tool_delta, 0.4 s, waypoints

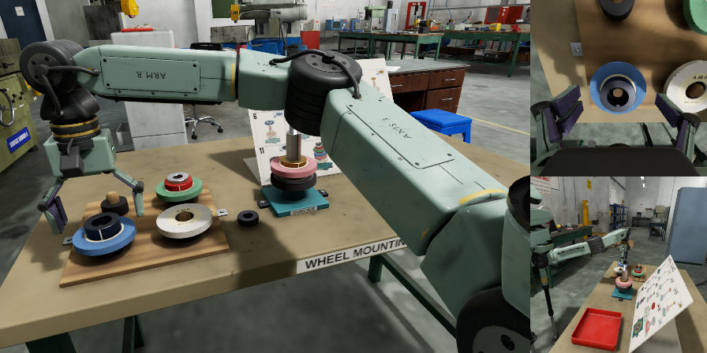R -285 294 475, 0 100 0, 96 0 29, 112. Base. Camera 359, -1 42 91, 100 3 0

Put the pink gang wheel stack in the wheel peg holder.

R511550439500510500500 B500500500
